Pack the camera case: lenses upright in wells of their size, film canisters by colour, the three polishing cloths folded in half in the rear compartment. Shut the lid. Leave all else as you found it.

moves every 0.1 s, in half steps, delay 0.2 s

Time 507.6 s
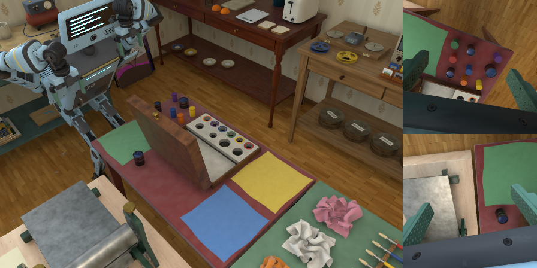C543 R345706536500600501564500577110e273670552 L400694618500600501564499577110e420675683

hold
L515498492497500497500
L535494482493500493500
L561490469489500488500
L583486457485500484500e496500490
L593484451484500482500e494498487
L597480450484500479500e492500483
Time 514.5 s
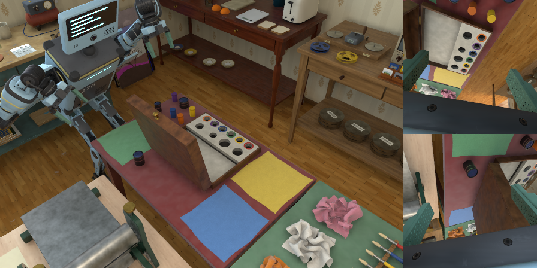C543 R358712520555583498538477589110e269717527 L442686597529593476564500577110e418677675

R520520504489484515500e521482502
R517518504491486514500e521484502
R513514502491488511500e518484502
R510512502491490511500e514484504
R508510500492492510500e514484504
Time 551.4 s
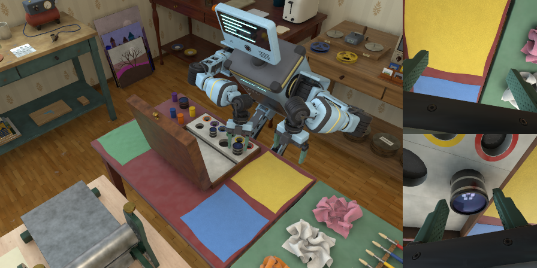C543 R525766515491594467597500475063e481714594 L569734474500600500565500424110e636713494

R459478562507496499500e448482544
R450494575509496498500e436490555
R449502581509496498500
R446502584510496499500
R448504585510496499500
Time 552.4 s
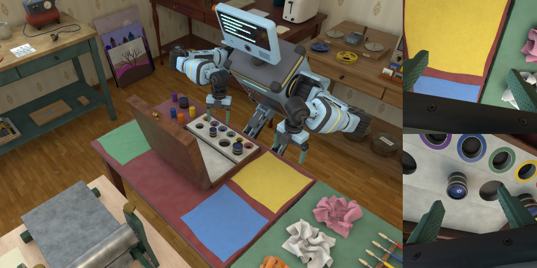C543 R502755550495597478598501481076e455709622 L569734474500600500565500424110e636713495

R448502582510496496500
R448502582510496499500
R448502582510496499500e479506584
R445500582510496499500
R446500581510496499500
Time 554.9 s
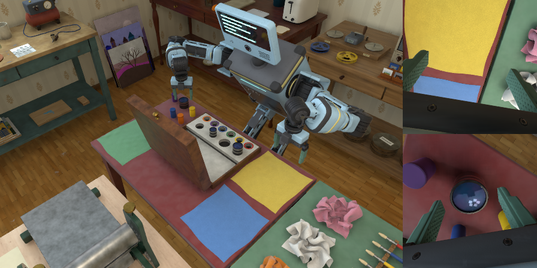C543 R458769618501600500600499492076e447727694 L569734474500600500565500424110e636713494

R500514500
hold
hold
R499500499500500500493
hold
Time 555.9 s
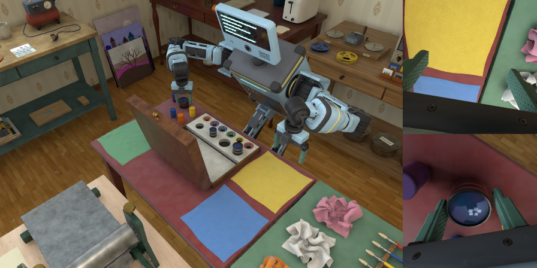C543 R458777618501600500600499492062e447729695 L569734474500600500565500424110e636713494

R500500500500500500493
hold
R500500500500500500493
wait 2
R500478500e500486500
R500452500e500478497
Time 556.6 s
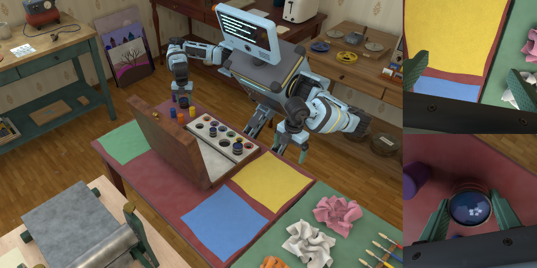C543 R458777618500600500600500492054e447729695 L569734474500600500565500424110e636713494

R500426500e497474494
R501414499e499470487
R509418486
R518434473
R532464449500502500500
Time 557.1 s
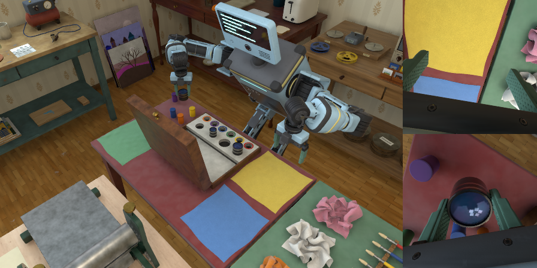C543 R459760618500600500600500492054e447723693 L569734474500600500565500424110e636713495

R543488428500504500500
R548498419e486476407
R549500417500502500500e493474406
R551498419499504501500
R551498419
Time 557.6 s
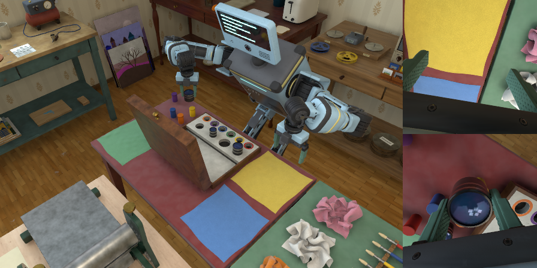C543 R469754601500600501599500490054e443716674 L569734474500600500565500424110e636713495

R549498420499504499500
R551500419
R551500419500502500500e523484406
R549498420499502501500e528482412
R549498420497504500500e534484415
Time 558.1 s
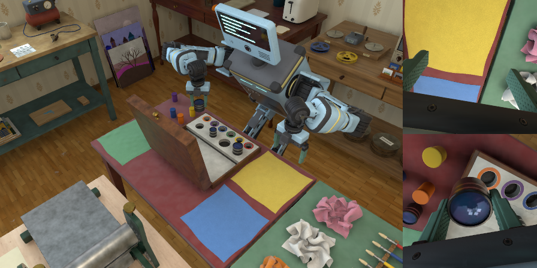C543 R483754579500600500599500487054e444712648 L569734474500600500565500424110e636713494

R549498420499504499500
R548498419500504500500
R549498420
R551500419499502501500
R551498419499502501500e559492428
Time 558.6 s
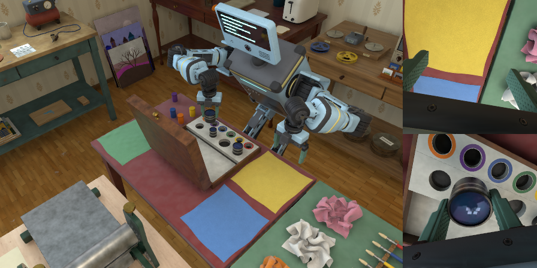C543 R496754557500600501599500483054e454709624 L569734474500600500565500424110e636713495

R549498420500504500500e564492431
R545502424e562500438
R532528444497502500500e542512457
R520552466
R508554485
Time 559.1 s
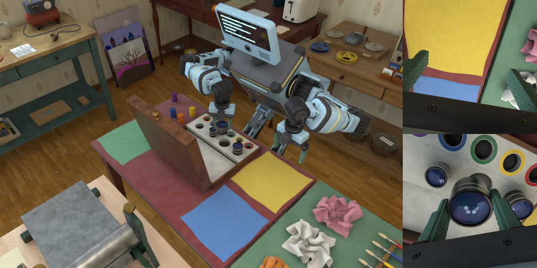C543 R509755535500600501598500481054e470708604 L569734474500600500565500424110e636713494

R502542496
R500524500500500500500
hold
hold
hold
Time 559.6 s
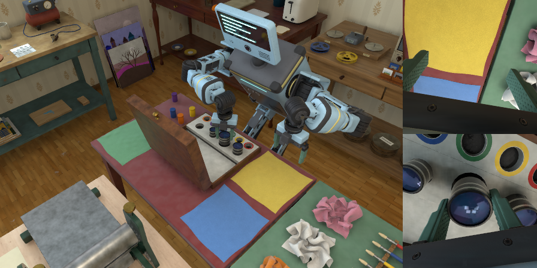C543 R511766532500600500598500480054e473714600 L569734474500600500565500424110e636713494

R499498501
R498500504
R500504503
R501508501
R500510500
R499508501
R499508501
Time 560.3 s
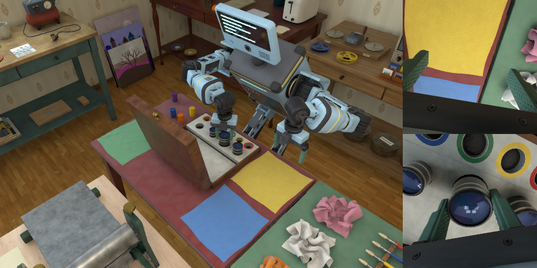C543 R511767533500600500598500480054e472715600 L569734474500600500565500424110e636713494

R500508500
R500510500
R500510500
R500508500
R500508500
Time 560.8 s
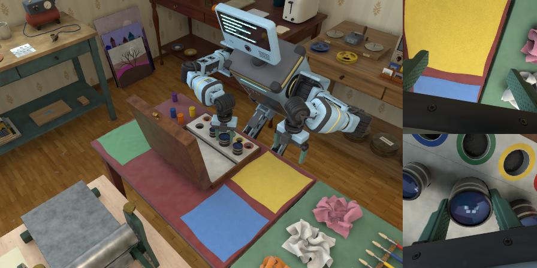C543 R511770533500600500598500480054e472716600 L569734474500600500565500424110e636713494

R500508500
R500508500
R500508500
R500508500
R500498500
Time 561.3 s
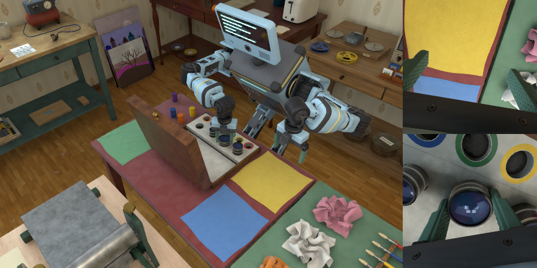C543 R511772533500600500598500480054e471718600 L569734474500600500565500424110e636713494

hold
hold
hold
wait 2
R500500500500500500514
hold
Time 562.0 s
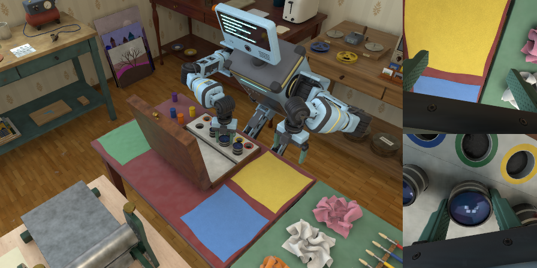C543 R511772533500600500598500480054e471718600 L569734474500600500565500424110e636713494

hold
hold
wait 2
R500478500
R500454500
R499432501
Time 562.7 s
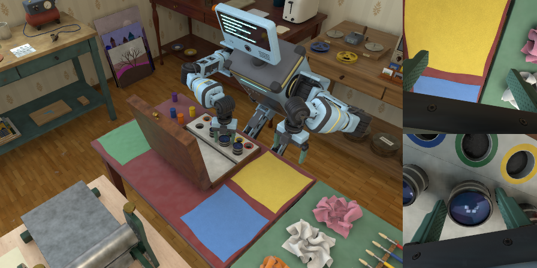C543 R511772533500600500598500480068e471718600 L569734474500600500565500424110e636713494

R494426505500500500496
R471442516500506500500
R446468530501512499500e466478539
R429486540501514499500
R421496544500516500500
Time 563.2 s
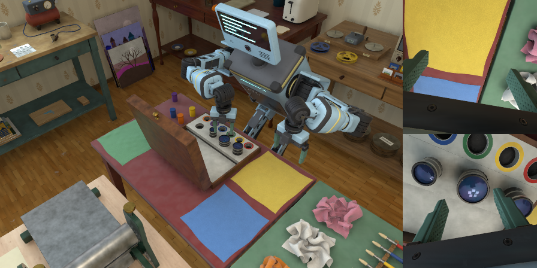C543 R508757534500600499598500479064e471711602 L570734474500600500565500424110e636713494

R420500546500516500500
R420500546500516500500
R418500547500516500500e457502560
R418502547501516501500e463500560
R420500546501516501500e468504556
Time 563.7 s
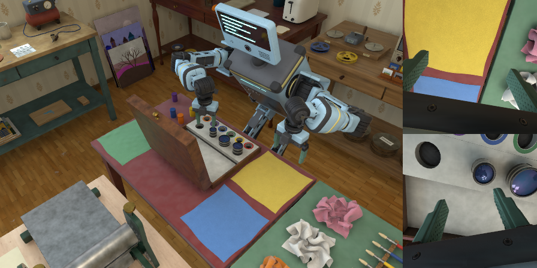C543 R488755546500600499593500464064e458710617 L569734474500600500565500424110e636713494

R421500544501516499500e470506557
R419500544501516499500e475502555
R420500546500518500500
R420498546500518500500
R421502544500516500500
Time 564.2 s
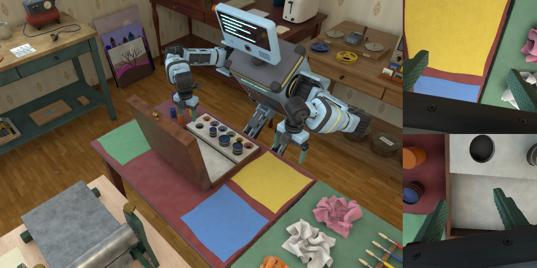C543 R468755557500600500588500452064e449711634 L569734474500600500565500424110e636713495

R423514543500512500500
R430524539501508501500
R446528530
R465526518
R484516509e498502510
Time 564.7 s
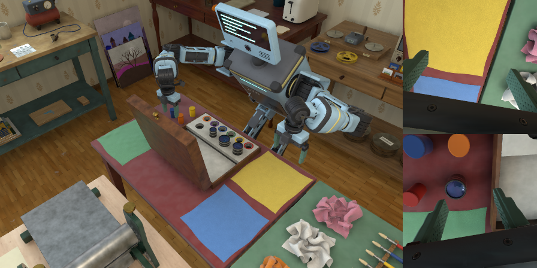C543 R444758570500600500580500440064e444715647 L569734474500600500565500424110e636713495

hold
R500498500
hold
R500502500
R500512497
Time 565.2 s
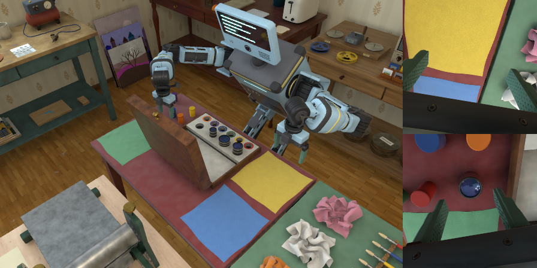C543 R440761573500600501580500439064e443716650 L569734474500600500565500424110e636713494

R500524497
R499536496
R499544496
R500548497
R500548500
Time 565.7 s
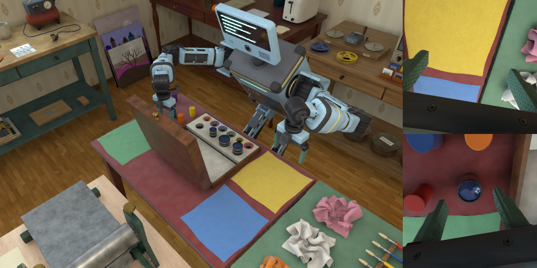C543 R439767572500600501580500439064e443719650 L569734474500600500565500424110e636713494

R500538500
R500524500
R500512500
hold
R500500500
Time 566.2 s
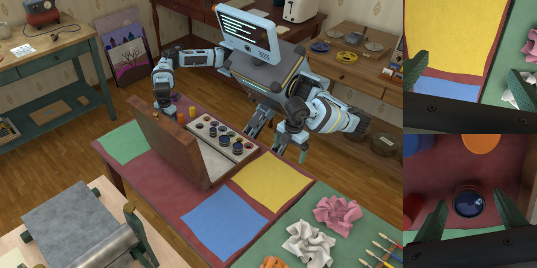C543 R440777572500600501580500439064e442724650 L569734474500600500565500424110e636713494

R500500500500502500493
hold
R500500500500500500493
hold
R500500500500500500493
hold
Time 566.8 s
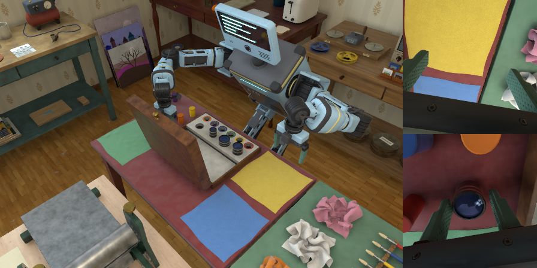C543 R440777572500600500579500439052e442724650 L569734474500600500565500424110e636713494

R500500500500500500493
hold
R500500500500500500493
Re501490501
R500500500500500500493
